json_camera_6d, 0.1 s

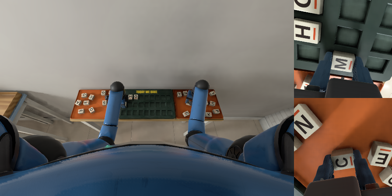R 329 32 881, 0 47 88, 94 29 -15, 38. L -173 45 865, 0 47 88, 1 88 -47, 39. Base. Head 0 62. Camera 821, 0 -47 -88
{"right": {"position": [0.329, 0.032, 0.881], "rotation": [0.329, -0.834, 0.443, 0.944, 0.291, -0.153], "gripper": 0.038}, "left": {"position": [-0.173, 0.045, 0.865], "rotation": [1.000, -0.005, 0.003, 0.006, 0.882, -0.471], "gripper": 0.039}, "base": [0.000, 0.000, 0.000], "head": [-0.001, 1.082]}

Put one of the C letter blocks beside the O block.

{"right": {"position": [0.329, 0.032, 0.881], "rotation": [0.329, -0.834, 0.443, 0.944, 0.291, -0.153], "gripper": 0.000}, "left": {"position": [-0.173, 0.045, 0.865], "rotation": [1.000, -0.005, 0.003, 0.006, 0.883, -0.469], "gripper": 0.050}, "base": [0.000, 0.000, 0.000], "head": [-0.001, 1.082]}
